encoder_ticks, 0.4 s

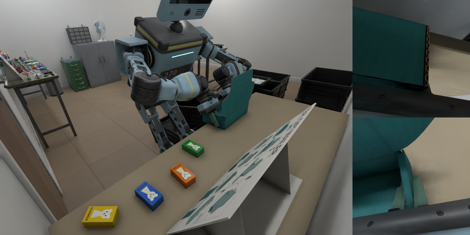R joints 113 31 -106 125 -142 84 -78, 483 -96 23, 58 0 -81, 0 -100 0, 9. L joints 86 37 -79 130 -152 97 -96, 464 124 22, 58 0 -81, 0 100 0, 9. Torso joints 376. Base. Camera 870 -717 478, -64 58 -50, 69 72 -5
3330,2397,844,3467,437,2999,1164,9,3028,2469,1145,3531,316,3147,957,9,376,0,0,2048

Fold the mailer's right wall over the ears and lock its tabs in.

3330,2392,845,3464,439,3000,1165,24,3025,2472,1143,3531,309,3135,955,1,376,0,0,2048
